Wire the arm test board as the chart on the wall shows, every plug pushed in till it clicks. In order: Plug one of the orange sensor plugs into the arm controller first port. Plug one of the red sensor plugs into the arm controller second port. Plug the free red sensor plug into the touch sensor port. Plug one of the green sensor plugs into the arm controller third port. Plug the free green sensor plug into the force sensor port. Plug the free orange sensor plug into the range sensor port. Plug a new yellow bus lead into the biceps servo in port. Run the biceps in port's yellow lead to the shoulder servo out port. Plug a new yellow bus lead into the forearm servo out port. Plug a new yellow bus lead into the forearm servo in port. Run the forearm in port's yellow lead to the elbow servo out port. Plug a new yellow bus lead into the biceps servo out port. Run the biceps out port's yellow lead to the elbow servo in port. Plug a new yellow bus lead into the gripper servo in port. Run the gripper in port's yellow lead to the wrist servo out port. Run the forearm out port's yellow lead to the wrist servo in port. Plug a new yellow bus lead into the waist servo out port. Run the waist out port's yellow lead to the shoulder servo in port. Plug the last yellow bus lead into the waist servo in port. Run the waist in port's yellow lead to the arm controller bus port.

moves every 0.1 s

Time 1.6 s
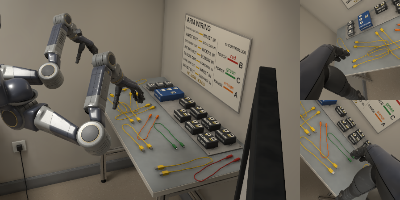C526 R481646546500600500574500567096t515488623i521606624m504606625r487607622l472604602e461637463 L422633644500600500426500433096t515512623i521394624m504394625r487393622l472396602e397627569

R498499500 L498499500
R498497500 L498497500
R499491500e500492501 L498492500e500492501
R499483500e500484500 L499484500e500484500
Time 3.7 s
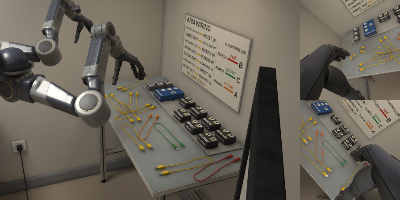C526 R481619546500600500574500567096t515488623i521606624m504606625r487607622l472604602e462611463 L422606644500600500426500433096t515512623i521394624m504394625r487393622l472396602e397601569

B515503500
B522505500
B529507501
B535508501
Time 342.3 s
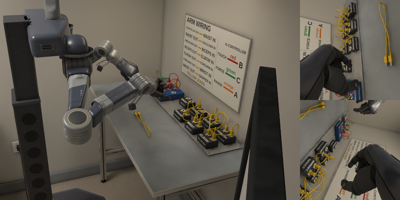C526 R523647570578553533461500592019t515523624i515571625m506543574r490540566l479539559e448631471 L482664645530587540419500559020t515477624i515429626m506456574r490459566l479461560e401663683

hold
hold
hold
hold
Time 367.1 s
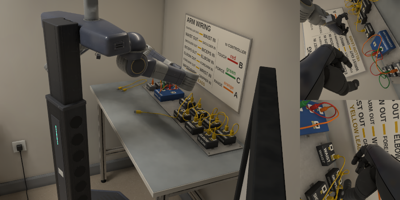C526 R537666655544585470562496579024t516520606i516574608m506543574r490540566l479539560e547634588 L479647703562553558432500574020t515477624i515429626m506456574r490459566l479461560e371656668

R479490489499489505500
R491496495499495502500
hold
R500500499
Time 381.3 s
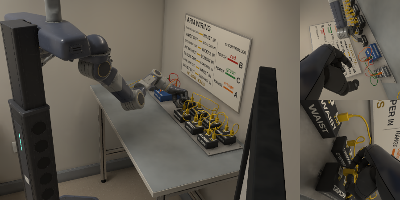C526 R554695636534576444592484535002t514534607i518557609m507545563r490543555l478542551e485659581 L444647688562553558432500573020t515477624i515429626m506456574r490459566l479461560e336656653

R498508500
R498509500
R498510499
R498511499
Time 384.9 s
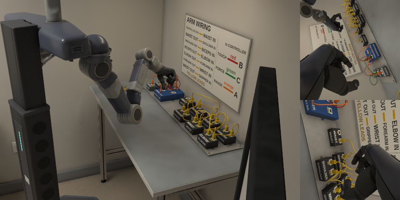C526 R531663630543587474552500585023t517520606i516574607m507543575r490540566l479539560e483669564 L443647689562553558431500573020t515477624i515429626m506456574r490459566l479461560e336656652

B504493522
B506491531
B508489540
B510486548
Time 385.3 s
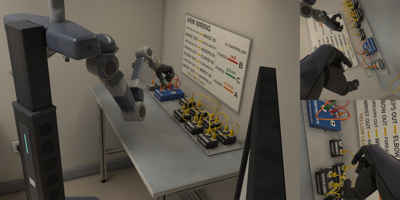C526 R529663642545587478543500590023t517520606i516574607m507543575r490540566l479539560e487669571 L435647691555553565424500565020t515477624i515429626m506456574r490459566l479461560e332656645

B511484555
B512483561
B513482567
B515480571
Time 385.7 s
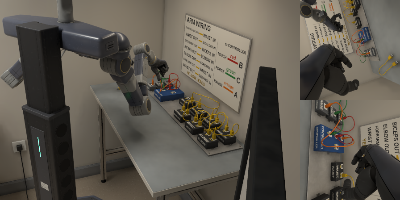C526 R521663664548587487525500597023t517520606i516574607m507543575r490540566l479539560e494669586 L419647694541553574413500549020t515477624i515429626m506456574r490459566l479461560e328656629

B516479575
B516478578
B516478579
B516478579
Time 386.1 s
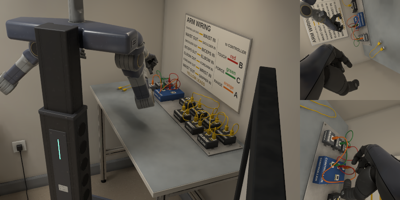C526 R507663689550587499501500600023t517520606i516574607m507543575r490540566l479539560e499669606 L401647693523553582404500527020t515477624i515429626m506456574r490459566l479461560e327656609

B516478579
B516479577
B515480574
B514480570
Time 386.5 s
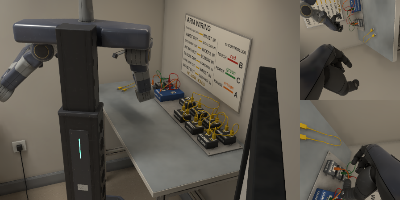C526 R487663708549587511477500597023t517520606i516574607m507543575r490540566l479539560e498669626 L382647688503553585400500503020t515477624i515429626m506456574r490459566l479461560e331656589

B513481566
B512483560
B511485553
B509487546
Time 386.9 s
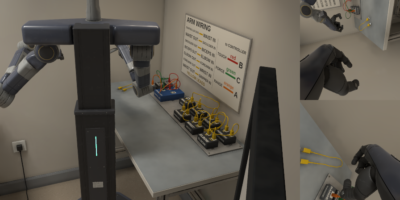C526 R469663720546587520460500592023t517520606i516574607m507543575r490540566l479539560e495669642 L370647681488553584401500486020t515477624i515429626m506456574r490459566l479461560e337656574

B507490538
B506492529
R500499498 B504494520
B502497511
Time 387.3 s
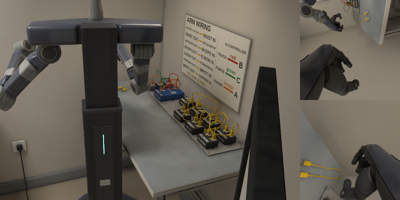C526 R460663724544587523453500588023t517520606i516574607m507543575r490540566l479539560e492669650 L365647678481553583403500478020t515477624i515429626m506456574r490459566l479461560e341656567

hold
hold
hold
hold
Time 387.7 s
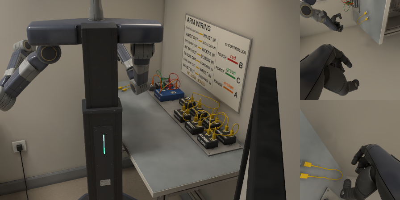C526 R460663724544587523453500588023t517520606i516574607m507543575r490540566l479539560e492669650 L364647677481553583403500477020t515477624i515429626m506456574r490459566l479461560e342656566

hold
Rt500500501i500501502
Rt501496508i499506510
Rt502486515i498518516
Rt500475516i499523514
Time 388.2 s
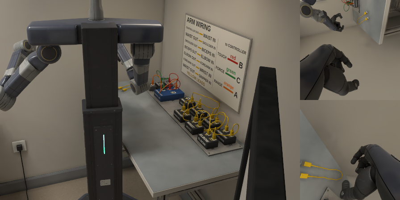C526 R460663724544587523453500588032t518516614i515582618m507543575r490540566l479539560e492669650 L364647678481553583403500477020t515477624i515429626m506456574r490459566l479461560e342656566

Rt500473509i500523506
Rt498481502
Rt498492499i501506499
Rt498497499
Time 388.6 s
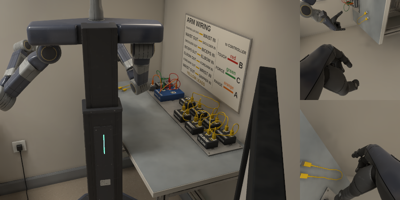C526 R460663724544587523453500588070t516489623i515605624m507543575r490540566l479539560e492669650 L364647678481553583403500477020t515477624i515429626m506456574r490459566l479461560e342656566

hold
R501500499499499503500t499508501i499493501
R502500500496497508500t500511501i500488501
R504503502492495513500t500515501i500488501
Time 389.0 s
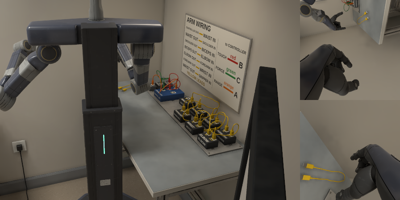C526 R460664724536591521450500587057t515497624i515594627m507543575r490540566l479539560e492669650 L364647678481553583403500477020t515477624i515429626m506456574r490459566l479461560e342656566

R504508503489494517500t500512500i500493499
R505515505486492521500t500512500i500492499
R505522507483491524500t500513500i500491500
R505527508481490526500t500512500i500489500
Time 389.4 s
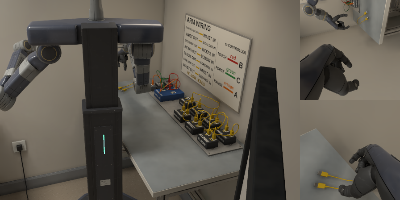C526 R460672726503600501440501580036t515513625i515583626m507543575r490540566l479539560e495669650 L364647678481553583403500477020t515477624i515429626m506456574r490459566l479461560e342656566

R505530509480490526500t500502500i500497500m500500499
R505532509479491524500t501512498i501487498m500500497r500500498l500500498
R504532508480491522500t500502500i500496500m499500500r500500501l501500500
R503531507482492519500t500499500i500499500m500500501r500500501
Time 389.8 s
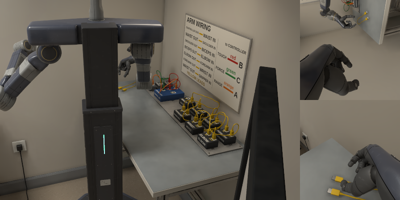C526 R460686729470590469428501570023t515520624i516574625m506543573r490540566l479539559e497665655 L364647678481553583403500477020t515477624i515429626m506456574r490459566l479461560e342656566

R503529506485494515500t499497501i499502501r500500501l500500501
R502527504488495511500
R501525502493497507500t500501500
R501518500497499503500
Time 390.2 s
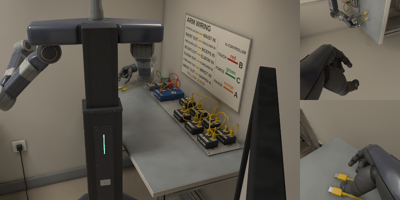C526 R461697731460579453424500565026t515518625i515575626m507543575r490540566l479539560e499659663 L364647678481553583403500477020t515477624i515429626m506456574r490459566l479461560e342656566

R501508499
hold
R500500499
hold
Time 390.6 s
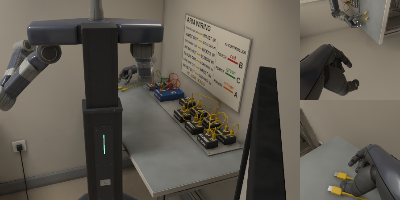C526 R461698731460579453424500565026t515518624i515575626m507543575r490540566l479539560e499658663 L364647678481553583403500477020t515477624i515429626m506456574r490459566l479461560e342656566

R499503497t500505500i500493500
R495509495500499500500
R494513494i500493500
R495513495500498500500t500504500i500493500
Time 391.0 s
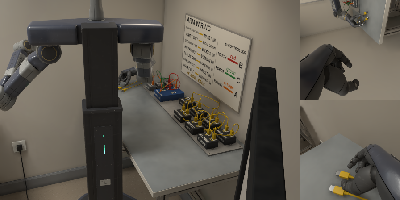C526 R459703729461579453423500564018t515523624i515568626m507543575r490540566l479539560e498659662 L364647678481553583403500477020t515477624i515429626m506456574r490459566l479461560e342656566

R498511497t500504500i500493500
R500508499t500504500i501493500
R501504499t500505500i501493500
Rt500505500i501493500
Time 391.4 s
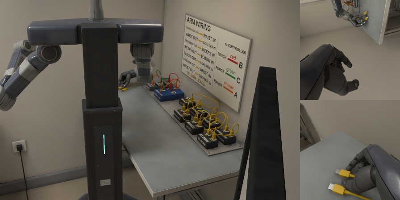C526 R458706729461579452422500563009t515528625i516559626m507543575r490540566l479539560e498659663 L364647678481553583403500477020t515477624i515429626m506456574r490459566l479461560e342656566

R500500499t500505500i501493500
Rt500502500i501494500
Rt500506498i501492497m500500499
Rt501513496i502487494m500500497r500500497l501500498
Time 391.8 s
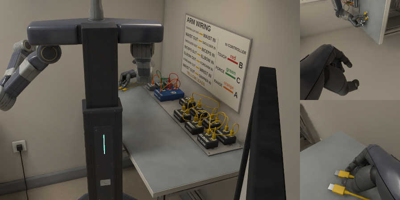C526 R458706729461579452422500563006t515528625i516555626m507543574r490540566l479539560e498659663 L364647678481553583403500477020t515477624i515429626m506456574r490459566l479461560e342656566

Rt502519494i503483492
Rt502520494m500500497r500500497l501500497
Rt502521494i503482493m500500497r500500497l501500497
R501496499m500500497r500500497
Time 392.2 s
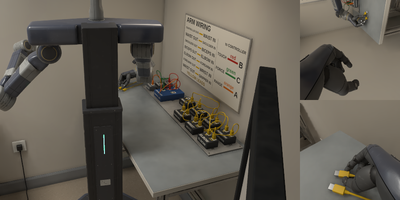C526 R458706729461579452422500563004t515531624i521556626m507544570r490540562l479539556e498659663 L364647678481553583403500477020t515477624i515429626m506456574r490459566l479461560e342656566

R501489499t502519494i500481492m500500497r500500497l500500498
R501480498t504518495i497479491m500500497r500500497l500500498
R501472496502501500500t507517495i499479491m500500497l500500498
R501466495505503500500
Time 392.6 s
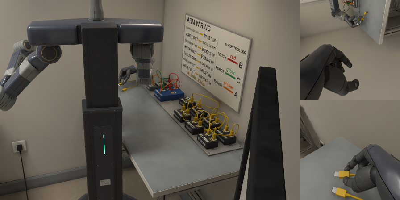C526 R458696728461580455423499564004t514531625i518556626m507544566r490540559l479539553e497661661 L364647678481553583403500477020t515477624i515429626m506456574r490459566l479461560e342656566

R502460492509505499500m500500497r500501498l500501498
R503455488513508498500t504519494i504481493
R503452485516510498500
R503451483518512497500t501519494i502481492m500501498r499501499l500501499
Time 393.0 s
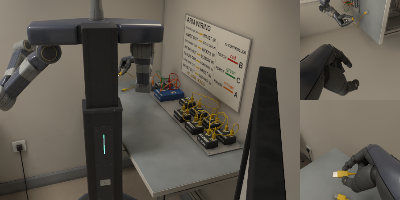C526 R459677724459589479432486572003t515531624i527554626m507544564r491540557l479540552e497668651 L364647678481553583403500477020t515477624i515429626m506456574r490459566l479461560e342656566

R503452483519513496500t503519493i495479490
R502453483519514496500t507519494i492480490r499502499l500501499
R501454483518514495500t511518494
R502455483518515494500i501482492l500501500
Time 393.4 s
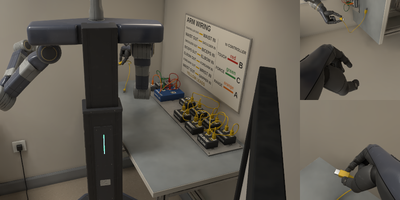C526 R460656718466593514447469579005t519529625i516554626m507545562r490542556l478541551e495674641 L364647678481553583403500477020t515477624i515429626m506456574r490459566l479461560e342656566

R502455483518516493500i503483493
R501455483517517493500t501520494i503484494r500501500
R501455484517517492500t498520494
R501455485516517492500
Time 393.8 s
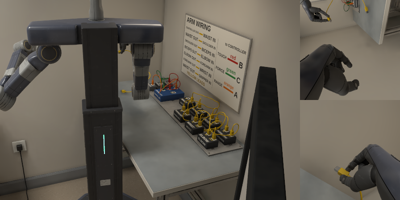C526 R461636712485588545464453581004t522532625i517556627m507545562r490543556l478542551e493674640 L364647678481553583403500477020t515477624i515429626m506456574r490459566l479461560e342656566

R501455486516518492500t497518494i503480492
R501456487516518493500
R501457487517518494500
R501457488518517494500
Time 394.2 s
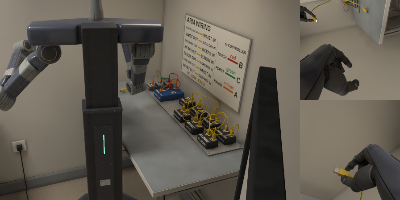C526 R462617707509574566480436574004t519532624i519557627m507545562r490543556l478542551e486669649 L364647678481553583403500477020t515477624i515429626m506456574r490459566l479461560e342656566

R501456489519517494500
R501455491516517494500
R500452493510517493500
R500450494505517493500e457459526
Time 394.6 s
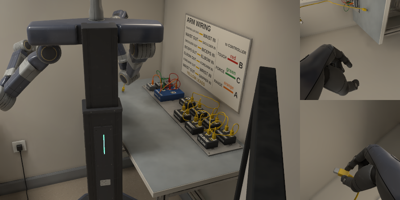C526 R463595704534558575490423564004t519532624i519557627m507545562r490543556l478542551e476659660 L364647678481553583403500477020t515477624i515429626m506456574r490459566l479461560e342656566

R500452494502515494500e450462511
R500456495501512495500e453467501
R501461496501509495500e461471497
R501467498501507496500e470476495
